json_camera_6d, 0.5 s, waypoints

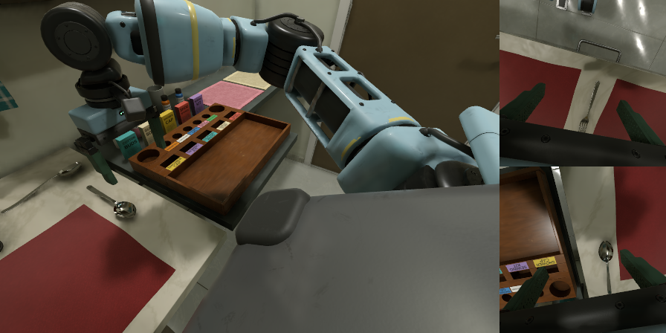R -221 -16 420, 0 74 67, -47 59 -66, 110. L -300 263 110, 0 74 67, -47 59 -66, 110. Base. Head -62 42. Camera 1210, 0 -74 -67
{"right": {"position": [-0.221, -0.016, 0.420], "rotation": [0.884, 0.315, -0.347, -0.468, 0.591, -0.657], "gripper": 0.110}, "left": {"position": [-0.300, 0.263, 0.110], "rotation": [0.884, 0.312, -0.348, -0.468, 0.592, -0.657], "gripper": 0.110}, "base": [0.000, 0.000, 0.000], "head": [-1.083, 0.734]}

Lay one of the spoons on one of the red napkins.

{"right": {"position": [-0.221, -0.016, 0.420], "rotation": [0.883, 0.314, -0.347, -0.468, 0.592, -0.656], "gripper": 0.110}, "left": {"position": [-0.299, 0.263, 0.110], "rotation": [0.884, 0.313, -0.347, -0.468, 0.592, -0.656], "gripper": 0.110}, "base": [0.002, -0.002, -0.036], "head": [-1.083, 0.734]}
